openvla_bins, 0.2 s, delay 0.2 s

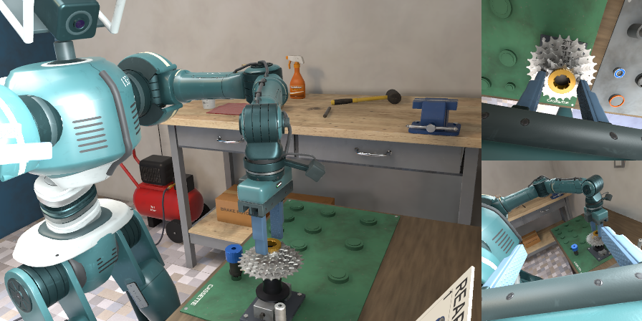R -285 -27 578, 74 -9 67, 67 26 -70, 110. L 50 137 762, 8 94 33, -52 32 -79, 47. Base. Camera 536, -7 -94 -33

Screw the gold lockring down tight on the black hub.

128 128 128 128 128 128 255 123 108 127 128 128 128 147 128 128 128
